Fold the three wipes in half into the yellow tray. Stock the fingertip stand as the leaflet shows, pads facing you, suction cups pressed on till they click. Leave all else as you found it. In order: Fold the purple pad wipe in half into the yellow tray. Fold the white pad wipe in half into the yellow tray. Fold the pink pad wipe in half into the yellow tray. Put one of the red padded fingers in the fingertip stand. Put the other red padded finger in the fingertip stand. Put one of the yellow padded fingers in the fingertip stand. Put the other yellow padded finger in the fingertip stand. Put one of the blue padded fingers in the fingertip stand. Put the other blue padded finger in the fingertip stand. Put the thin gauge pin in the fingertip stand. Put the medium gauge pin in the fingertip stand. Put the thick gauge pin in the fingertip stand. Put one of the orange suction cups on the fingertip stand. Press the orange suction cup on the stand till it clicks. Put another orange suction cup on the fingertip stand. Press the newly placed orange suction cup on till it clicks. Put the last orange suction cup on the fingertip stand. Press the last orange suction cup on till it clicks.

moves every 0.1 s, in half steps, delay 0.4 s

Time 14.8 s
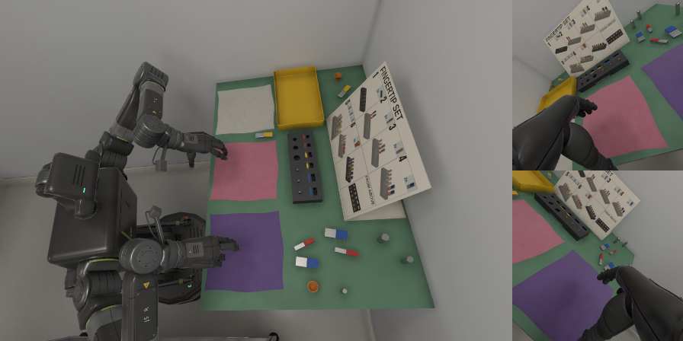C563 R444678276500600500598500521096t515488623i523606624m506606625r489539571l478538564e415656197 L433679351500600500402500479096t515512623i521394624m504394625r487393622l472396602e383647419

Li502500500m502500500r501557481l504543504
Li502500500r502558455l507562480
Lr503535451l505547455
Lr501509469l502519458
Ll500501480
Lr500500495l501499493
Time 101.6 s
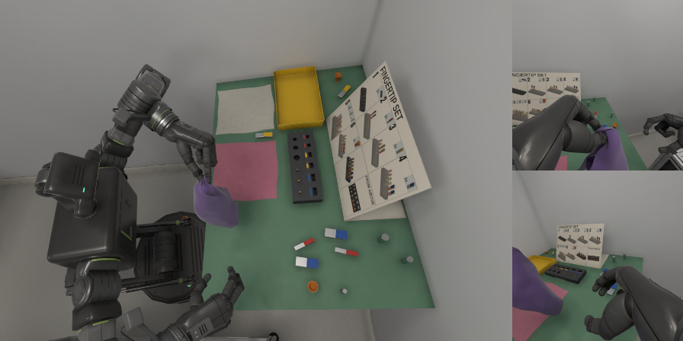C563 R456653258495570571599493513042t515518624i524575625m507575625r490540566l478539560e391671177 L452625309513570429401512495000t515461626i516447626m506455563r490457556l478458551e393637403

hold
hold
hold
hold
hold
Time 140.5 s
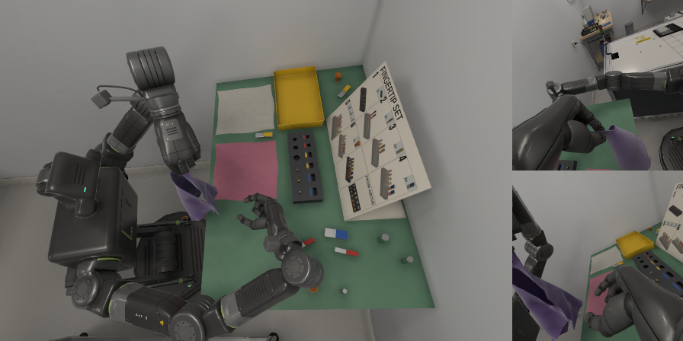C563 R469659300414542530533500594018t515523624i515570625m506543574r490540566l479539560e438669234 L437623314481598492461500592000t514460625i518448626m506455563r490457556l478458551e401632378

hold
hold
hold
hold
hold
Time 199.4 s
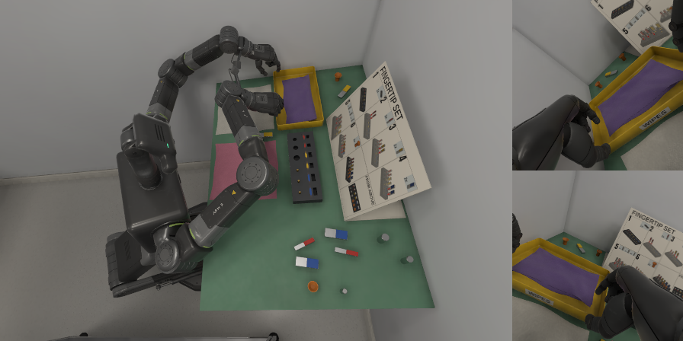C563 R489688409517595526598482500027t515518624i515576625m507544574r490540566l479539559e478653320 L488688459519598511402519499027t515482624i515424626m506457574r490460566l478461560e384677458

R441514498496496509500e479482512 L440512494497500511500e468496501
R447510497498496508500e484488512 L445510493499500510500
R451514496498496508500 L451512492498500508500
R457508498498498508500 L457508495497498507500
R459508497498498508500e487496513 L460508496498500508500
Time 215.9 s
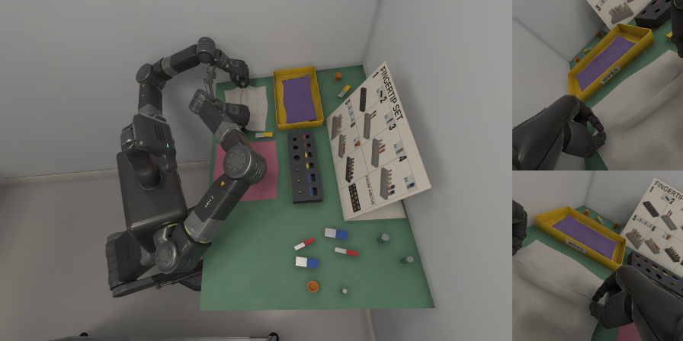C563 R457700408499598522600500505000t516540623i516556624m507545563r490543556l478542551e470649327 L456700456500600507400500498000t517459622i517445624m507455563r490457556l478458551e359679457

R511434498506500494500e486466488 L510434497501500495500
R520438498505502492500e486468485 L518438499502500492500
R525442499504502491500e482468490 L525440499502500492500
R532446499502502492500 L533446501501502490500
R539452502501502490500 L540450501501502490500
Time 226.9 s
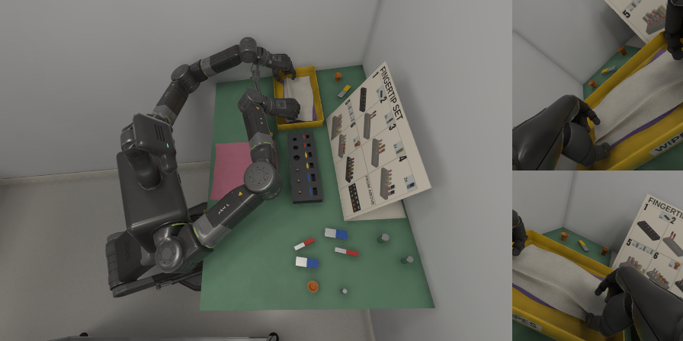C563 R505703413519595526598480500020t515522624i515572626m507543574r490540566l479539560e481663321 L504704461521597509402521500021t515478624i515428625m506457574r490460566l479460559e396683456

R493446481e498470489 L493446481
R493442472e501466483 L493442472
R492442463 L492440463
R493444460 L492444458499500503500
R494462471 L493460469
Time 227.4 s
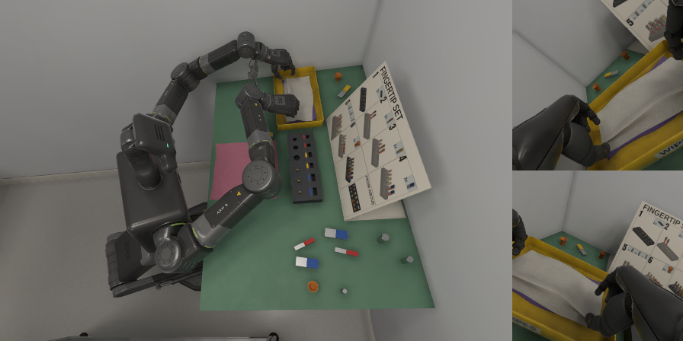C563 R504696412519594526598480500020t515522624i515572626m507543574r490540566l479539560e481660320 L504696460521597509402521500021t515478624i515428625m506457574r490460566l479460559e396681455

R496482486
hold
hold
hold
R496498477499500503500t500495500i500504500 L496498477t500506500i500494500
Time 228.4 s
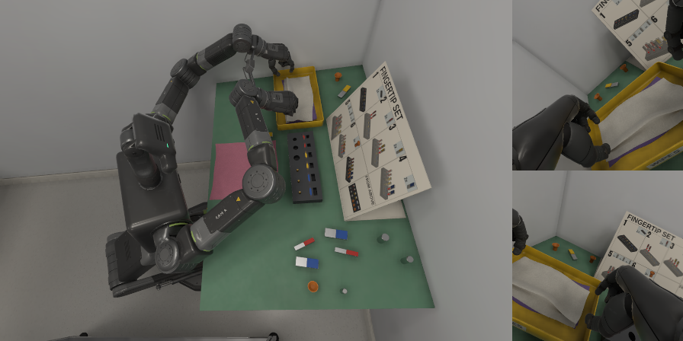C563 R503685404518595526598481500024t515520624i515574626m507543574r490540566l479539560e483653313 L502685451520598508402520500025t515481625i515425625m506457574r490460566l479460559e399676455

R482504411493498509500e522496431 L483504412496500509500
R482504411493498509500e521502429 L481502414498500508500
R483504412493498509500e517504431 L484504414496500509500
R484504414495498508500e516508430 L484504414496500509500
R484504419496498509500e512506435 L485504420496500509500e528488488
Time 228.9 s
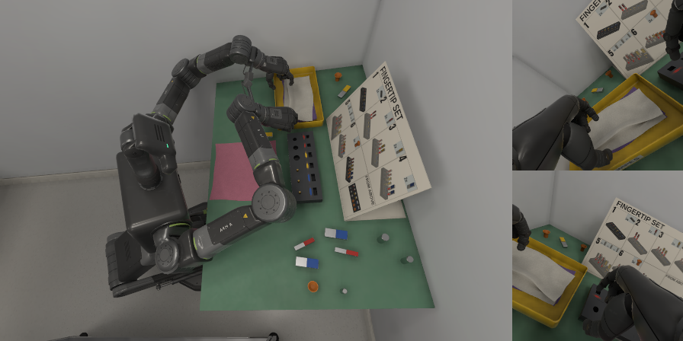C563 R499686386513596523599486502035t515513624i515582626m507543574r490540566l479539560e489652299 L499686433514599506401515499035t515488624i515419625m506457574r490460566l479460559e400676454

R484504423496498509500e505496434 L485504425497500507500
R487498431495500508500e496480439 L487500431497500507500
R485500437494500506500e495482445 L485504437497500507500
R488502444496500505500e496492451 L488500444499500505500
R489502451497498507500 L489500451499500505500
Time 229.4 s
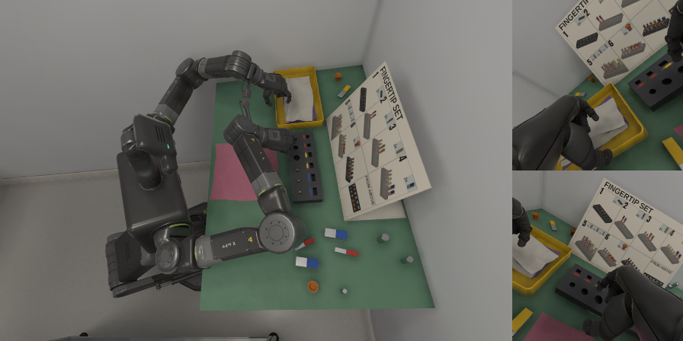C563 R495688366506598520600493504035t515513624i515582626m507543574r490540566l479539560e493653282 L495688414507600503400507498035t515488624i515419625m506457574r490460566l479460559e406674452

R492502458 L490500457498500504500
R492502463498498504500 L492502463498500504500
R494502471498500504500 L494502471
R495500475 L495500475499500503500
R495498484498500501500
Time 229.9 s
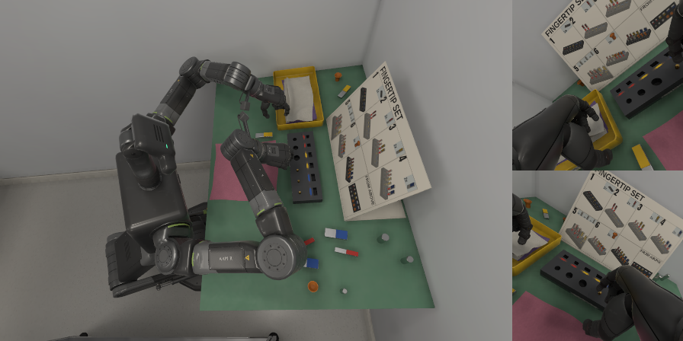C563 R492689352501599517600498505035t515513624i515582626m507543574r490540566l479539560e492650269 L492689400503600501400503498035t515488624i515419625m506457574r490460566l479460559e411671449

hold
hold
hold
hold
hold
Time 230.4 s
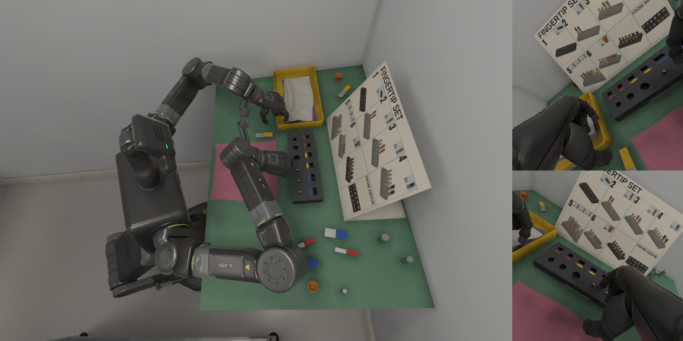C563 R491689346499599516600500505035t515513624i515582626m507543574r490540566l479539560e492652263 L491689394501600500400501498035t515488624i515419625m506457574r490460566l479460559e415670447

hold
R498498501
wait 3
B499500500
B491500500
B477500500
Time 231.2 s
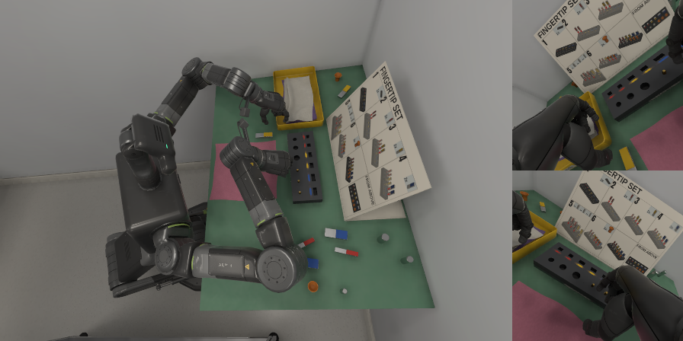C563 R491689346499599516600500505035t515513624i515582626m507543574r490540566l479539560e492652263 L491689394501600500400501498035t515488624i515419625m506457574r490460566l479460559e415670447

B461500499
B449500499
B444500499
B445500499
B453500499
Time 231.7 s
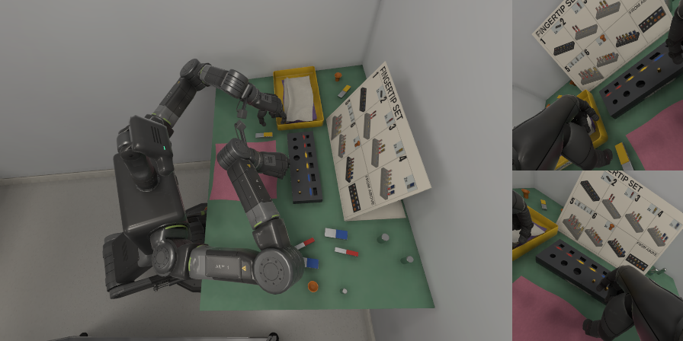C563 R487690344498599515600501505035t515513624i515582626m507543574r490540566l479539560e489652261 L486690393500600500400500498035t515488624i515419625m506457574r490460566l479460559e411670445

B467500499
B484500500
hold
hold
hold
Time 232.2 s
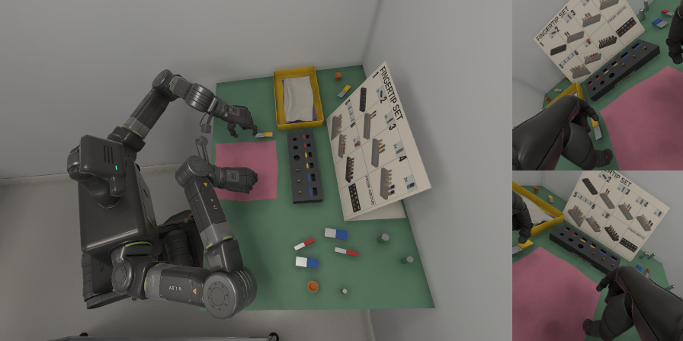C563 R461689333500599516600500505035t515513624i515582626m507543574r490540566l479539560e464652251 L460689381501600500400501498035t515488624i515419625m506457574r490460566l479460559e387671435

hold
hold
hold
hold
hold
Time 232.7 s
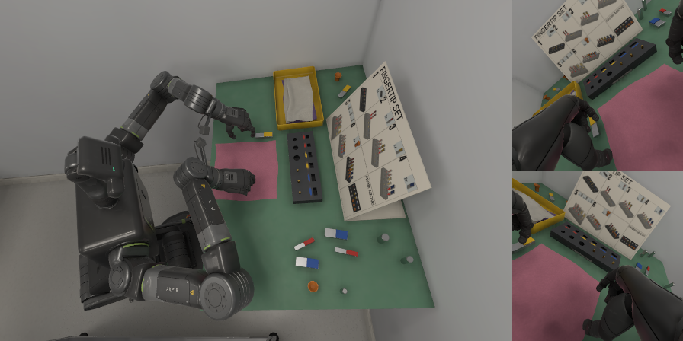C563 R460690333499599515600500505035t515513624i515582626m507543574r490540566l479539560e460652249 L460690381500600500400500498035t515488624i515419625m506457574r490460566l479460559e383671434

hold
hold
R496506498 L496506498
R495516499500502500500 L497516499500502500500
R492526498502504499500 L496524500
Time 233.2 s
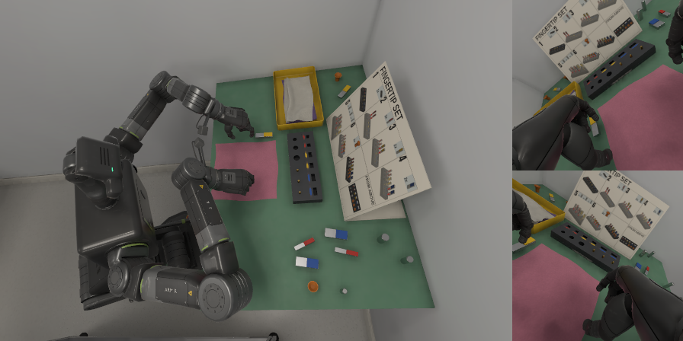C563 R459689333499599516600500505035t515513624i515582626m507543574r490540566l479539560e460652249 L459690381501600500400501498035t515488624i515419625m506457574r490460566l479460559e383671434

R492528498502504499500 L496526500500502500500
R492532498502504499500 L493530500500502500500
R492532498503504501500 L495532499500504500500
R490532499503504501500 L495532499
R492530498 L496530498500502500500
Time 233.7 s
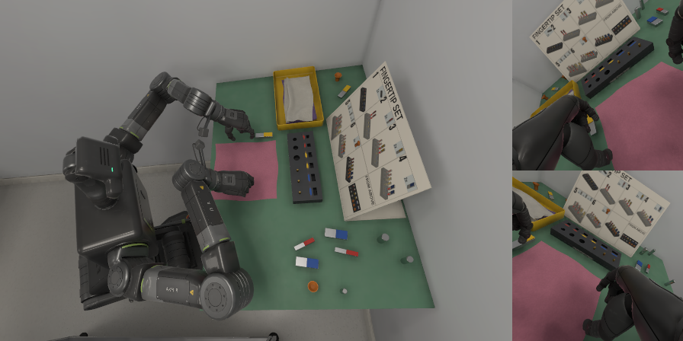C563 R459693333500599516600500503035t515513624i515582626m507543574r490540566l479539560e460653250 L459693381501600500400501499035t515488624i515419625m506457574r490460566l479460559e383672434

R493528497500502500500 L495528499500502500500
R495524499 L497524499
R496522500500502500500 L497522499
R497520499 L499520498
R499518498 L499518498
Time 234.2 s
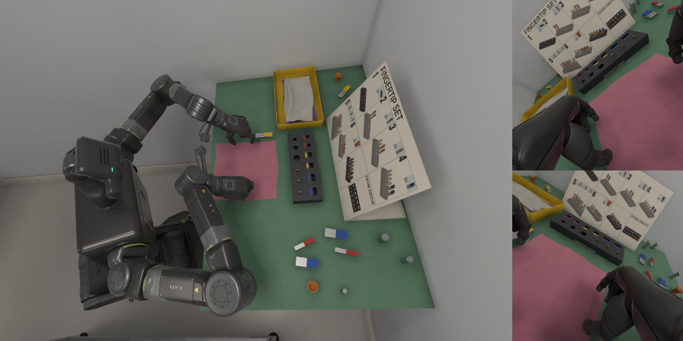C563 R457701332500598518600500501035t515513624i515582626m507543574r490540566l479539560e462657251 L458701381501600500400501501035t515488624i515419625m506457574r490460566l479460559e381677435

R499514498 L499514498
R499512498e500502500 L499510498
R497508499 L497508499
hold
hold
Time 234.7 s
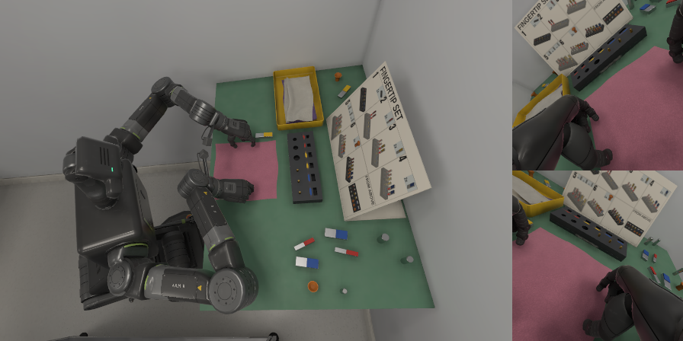C563 R457706332500598517600500500035t515513624i515582626m507543574r490540566l479539560e463660252 L458706381500600500400500502035t515488624i515419625m506457574r490460566l479460559e380680436

R499500498
hold
R499498498
R499498498 L499500498
R500502500 L499502498
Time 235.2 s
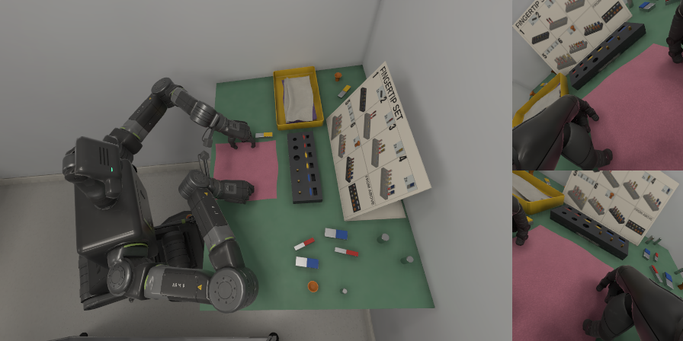C563 R456708332500598517600500500035t515513624i515582626m507543574r490540566l479539560e463660252 L457708381501600500400501502035t515488624i515419625m506457574r490460566l479460559e379681436

R498504501 L499506498
R498506501 L499506498
R497506499 L499506498
R497506499 L499508498
R500506500
R500506500i500499499
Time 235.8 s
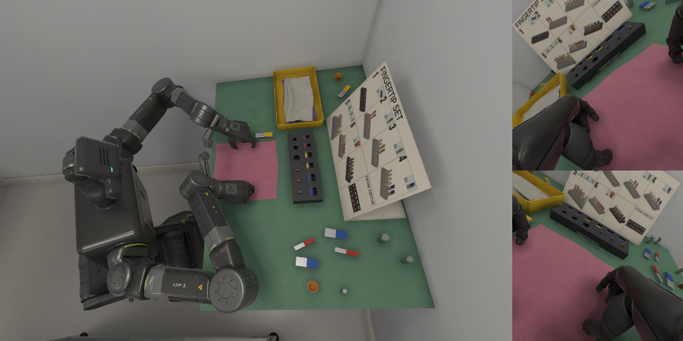C563 R457709333500598517600500500035t515513624i515582626m507543574r490540566l479539560e463661252 L458709381501600500400501502035t515488624i515419625m506457574r490460566l479460559e379681436

Lt501499500
hold
L497508499
Rt500503500i500497500 Lt501496500i500503500
Rt500509500i500491501 Lt501491500i500509500
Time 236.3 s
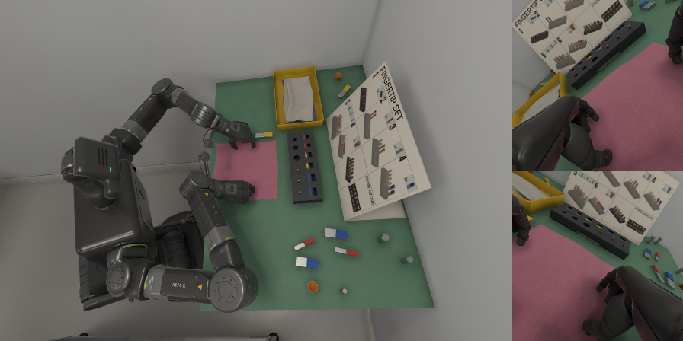C563 R457709333501598518600499500035t515512624i515582625m507543574r490540566l479539560e463661252 L458709381500600500400500502035t514488624i515419625m506457574r490460566l479460559e379681436

Rt500512500i500488501 L497506499501500502500t501488500i500512500
Rt500512500i500491500 Lt501500500i500508500
Rt500511500i500501500 Lt501493499i501506499
R495506499499500503500t500511500 L497506499t501487498i502513498m501500497r500500497l500500498
R496504498t500512500 Lt501481497i502518497l501500497
Rt500505498i501490499 Li502517497m500500497r500500497
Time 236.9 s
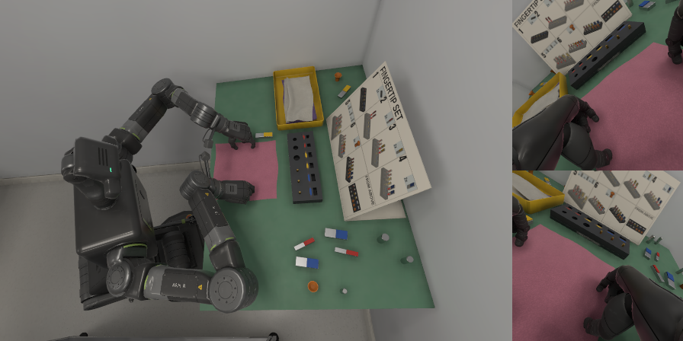C563 R457709333501598518600500500029t515517625i514580626m507543574r490540566l479539560e463661252 L458709381500600500400500502032t515486624i515422625m506457574r490460566l479460559e379681436

Rt501511496i502482497m500500497r500500497l501501498 Lt501489498i502515497m500500497r500500497l501499498
Rt501517495i502477496 L496504498t500492499i501512498m500500497l500500498
Rm500500497r500500497l501500497 L493506497t500494499i501510498m500500497r500500497l500500498
Rt501509498i502487497m500500497r500500497l500500498 Lt500495499i501510498m500500497l500500498
R496500500t500504499i501495499m500500497r500500497l500500498 Lt500494499i501510497m500500497r500499497l500499498
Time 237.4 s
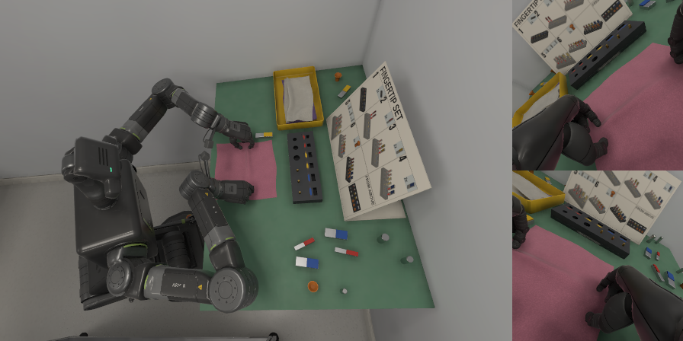C563 R456709333499598518600501500022t515524625i515580626m507543574r490540566l479539560e463661252 L458710381501600500400501501007t516468622i516435624m507457571r490460563l479460556e380682436

R498502501t500498501i500501501m500500497r500500497l500500498 Li501510497m500500497l500499498
R500504500t499497502i499502502m500500497r500500497l500501498 L496506500t500493498i501510497m500499498l500499498
R500504500t499499501i499501501m500500497l500501498 Li502511497r499499498
R498506501t500502500i500498500m500500497r500501498l500501498 L496508500t501493498m500499499l500499499
Rt500505499i500496499m500501498l500501498 Lm500499499r500499499
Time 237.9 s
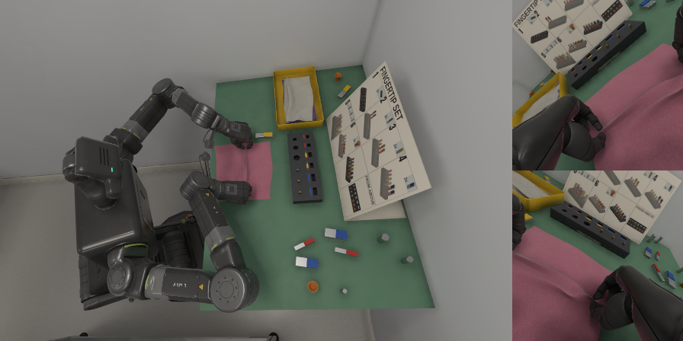C563 R456710333500598518600500500000t516541621i517559622m507543569r490540561l479540556e463662252 L458710381501600500400501501000t516461621i516443623m507457566r490459559l479460553e379682436

Rt501506499i501495499m500501498r500501499l500501498 Lt500494498i501509497r500499499
Rt501508498i501493498m500501499r499501499 Lt500496499i501507498
Rt501509497i501491498 Lt500499500i501505499
Ri501492498r500501499 Lt500500501i501504499
Rt501507498i501494498r500501499 Lt499501501i500502500m500500501r500500501
Rt501505499i501496499r500501499 L497510499t499502501i500501500m500500502r500500502l501501501
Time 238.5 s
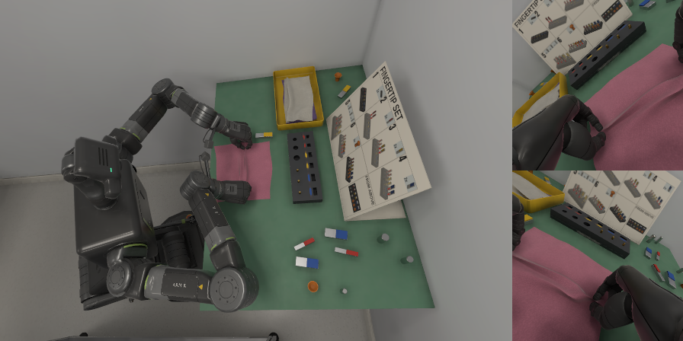C563 R457710333500598518600500499000t516541622i516558623m507544563r490541557l478541551e463662252 L458710381501600500400501501000t516460622i516444624m507455563r490458556l478458551e379682436

Rt500503500i500498500r500501499 Lt499503501m500501503r500501503l501501502
Rt500501500i500499500r500501500 Li499500501m500501504r500501503l501501503
Rm500500501 Lt499503501m500501504r500501503l500501503
Rt500500501i500500501m500500502r500500502l501500501 Li499499501m500500504r500501503l500501503
Rt500499501i500501501m500500503r500499502l501499502 Lr500501503
Rm499499504r500499503l501499503 Li500499500m500500502l500500502
Rt500505499i500495499r500499503 L494510501501500509500t499504501i499496501m500500502r500500502
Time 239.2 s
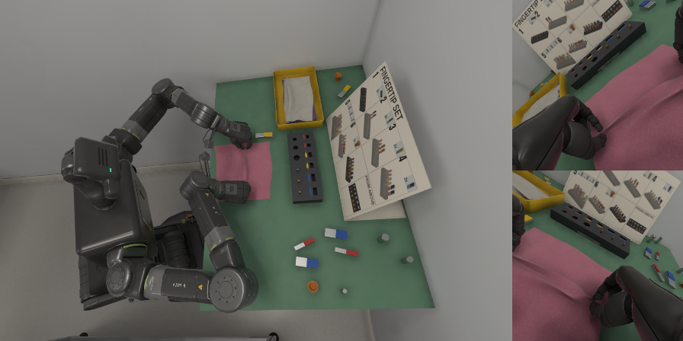C563 R457710333500598518600500499000t516541623i516558624m507545563r490543556l478542551e463662252 L458709381501600500400501502000t516463623i516444624m507456567r490459559l479459554e380682436

Rt501511496i502490496m500500501r500500501l500500501 L493508500500500516500t499510501i499490501m500500502r500500502l500500502
Rt501513495i502487496m500501498r500501498l500501499 L491508501500500516500t500514501i499485501m499500502r500500502l501501503
Rt501513495m500500497l500501498 L489508502t500512500i499485500m499500502r500500502
Rm500500497r499501497 L488508500i499485501m500500502r500500502
Rt501514494i502487495m500501498l500500498 L490506499t500503500i499485502
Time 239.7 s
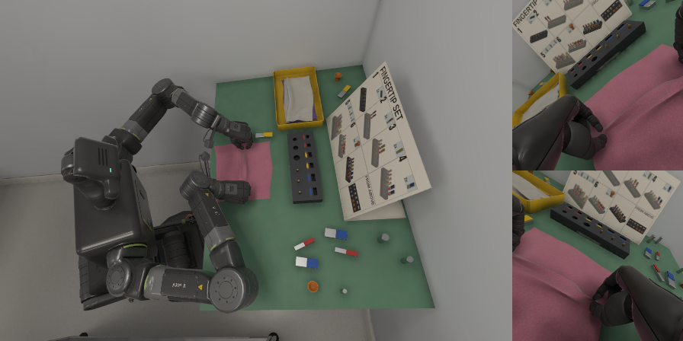C563 R457710333500598518600500499000t515541623i516557624m506544567r490542560l479541554e463662252 L458709381499600500400499502001t515465624i516443625m507456571r490460563l478460557e380681436

Rm500501498 L491506501i499486502m500500501
L491506501i499486502
R497508499 L493506500i498486502
Lt500504501i498486502
Lt499505501
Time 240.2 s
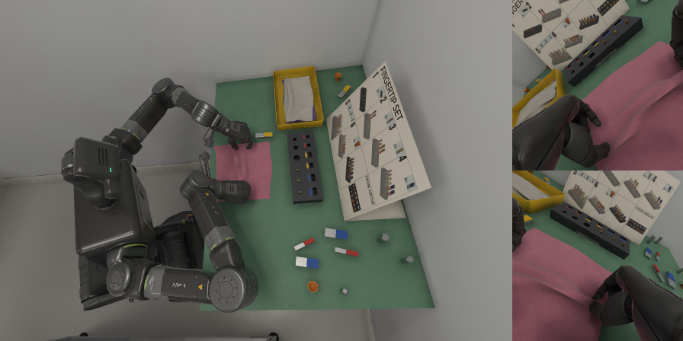C563 R457710333500598518600500499000t515541623i516557624m506545564r490543557l478541551e463662252 L456709381494600500400494501017t515477624i516433624m506456574r490460566l479461560e381681435

Lt499506501i498486501
Lt499507501
Li498486501
Lt500508501i498486501
L498506501t500512500i498482500
L498502501t500514500i498480500
L498498501t500514500i499481500
L497494499500500500500t499512500
L495492499502500499500t499499500i501500500
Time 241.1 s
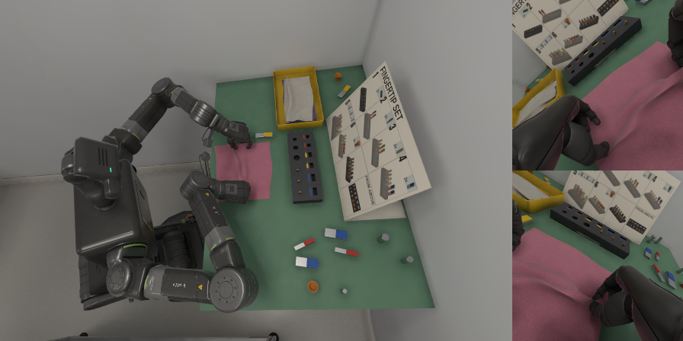C563 R457710333500598518600500499000t515541623i516556624m506545563r490543556l478541551e463662252 L455709381494600500400494502018t515476624i515429625m506456574r490460566l479461560e380680436

L490490499504500495500t500486499i501515500m500500498r500500498l500500498
L487492498505498492500t501478498i502523499m500500497r500500497l500500497
L487494498505498492500t500501500i501500500m500500501r500500501l500500501
L490498499505498492500t500508501i500497500m500500502r500500502l500500502
L493498500504498495500t500508501i500498500
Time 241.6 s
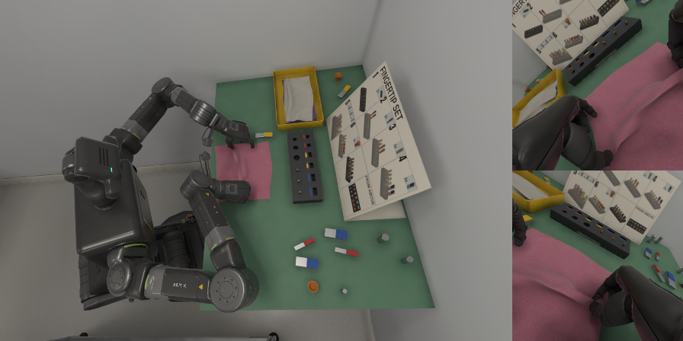C563 R457710333500598518600500499000t515540623i516556624m506545563r490543556l478541551e463662252 L454708381494600500400494501040t515489624i514410625m506456574r490460566l479461560e380680436

L495500499502498496500t500503500i500502500
L496498498t500501500
L497500499502500499500
hold
hold
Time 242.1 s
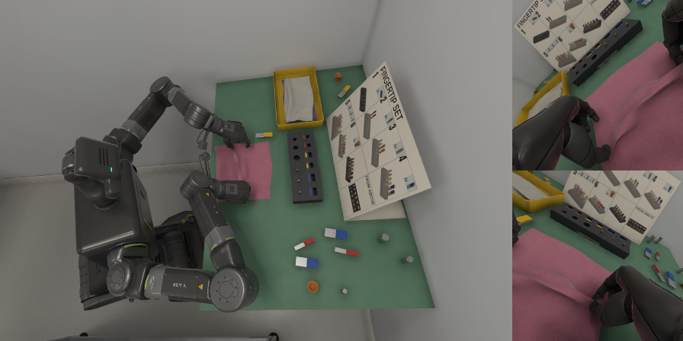C563 R457710333500598518600500499000t515540623i516556624m506545563r490543556l478541551e463662252 L452707381499600504400499500028t515482624i515422625m506456574r490460566l479461560e378680437

L499498498
L498498497i500501500
L497500495t500495499i500505499m500500499r500500499l500500499
L497502495t500498500i500502500m500500501r499500500l501500500
L495502496t500498500i500502500m500500501
L495502496t500492499i500508499m500500498r500500498l500500499
L495502496t500499500i500501500m500500499r501500500l499500500
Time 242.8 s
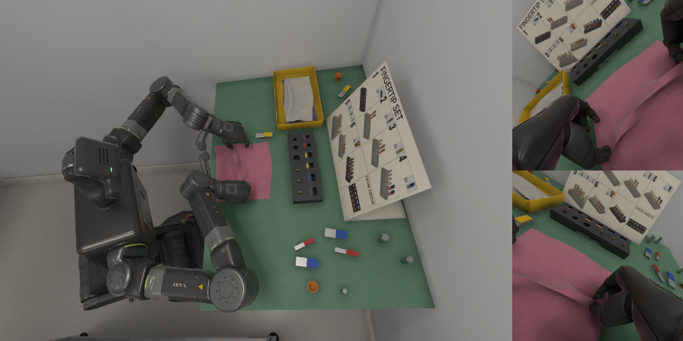C563 R457710333500598518600500499000t515540623i516556624m506545563r490543556l478541551e463662252 L452707381500600505400500499028t515483624i515423625m506456574r490460566l479461560e378680437

L498502497499500498500t500494499i500506499m500500499r500500499l500500499
L498500497t500503501i500497501m500500501r500500501l501500501
Lt500503501m500500501
hold
hold
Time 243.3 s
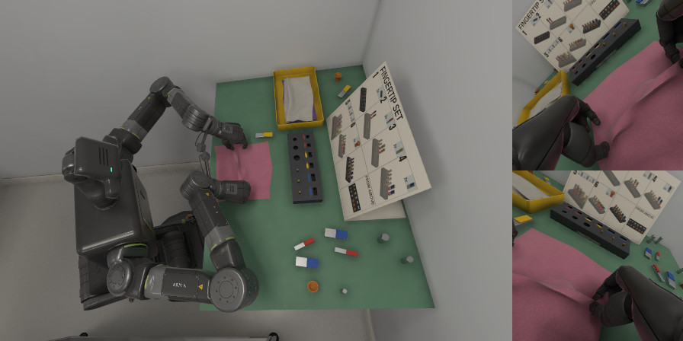C563 R457710333500598518600500499000t515540623i516556624m506545563r490543556l478541551e463662252 L451708380500600505400500499018t515476624i516430625m506457573r490460565l478461559e378680437

L497500499
L497504499
L500506500
L500508500
L500508500
hold
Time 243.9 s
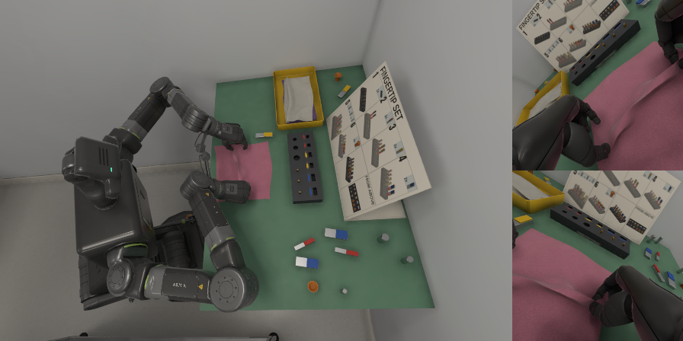C563 R457710333500598518600500499000t515540623i516556624m506545563r490543556l478541551e463662252 L451708380501600505400501500022t515479625i516427626m506457574r490460566l479461560e378680437

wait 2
L497508499t500497500i499503500
Lt500491500i499509500
L496506500t500495500i500506500
L494506501t501489498i501509498m500500499r500500499l500500499
L494506501t502481496i502515496m500500497r500500497l500500497
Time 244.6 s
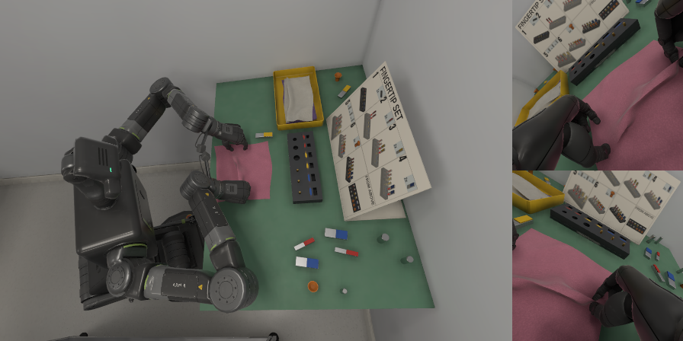C563 R457710333500598518600500499000t515540623i516556624m506545563r490543556l478541551e463662252 L451709380501600505400501500023t515480624i516427626m506457574r490460566l479461560e378681437

L493506500t502479495i502516495
L495504499m500500497r500500497l501500497
L495502499t501489497i501505498m500500497r500500497l501499497
L493500500t499511503i498490504m500500504r500500503l500500503
R499498498500500500500 L500498500500500500500t500505502i499493503m500500504
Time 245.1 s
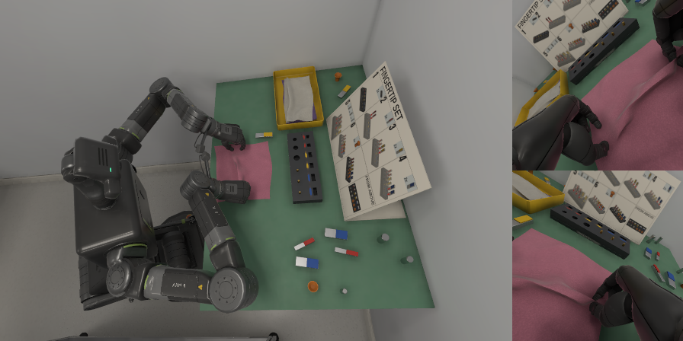C563 R457710333500598518600500499000t515541623i516556624m506545563r490543556l478541551e463662252 L450709380500600505400500499009t515473624i516440624m506457573r490460565l479461559e377681437

L502498499t500498500i500503500m500500501r500499501l500500501
Lt501490497i502511496m500500497r500500497l500500497
R497500499 Lt501489497i502511496m500500497r500500497l501500497
Lt501490497i501508497m500500497r500500497l501499498
L502500499500500504500t499509503i498490503m500500503r500500502l500500502
